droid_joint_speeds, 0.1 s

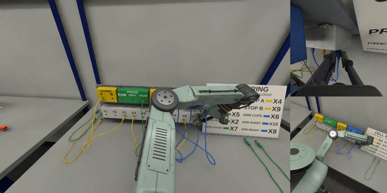R joints -3 115 95 82 -97 -116 -72, 709 -239 92, 19 50 -85, 2 -86 -50, 14. Torso joints 573. Base. Camera 246 11 482, 88 10 -46, 12 -99 0

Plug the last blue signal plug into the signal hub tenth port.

[-0.01, 0.00, -0.02, 0.04, -0.01, -0.01, -0.03, 1.00, 0.000, 0.000, 0.000, 0.00]
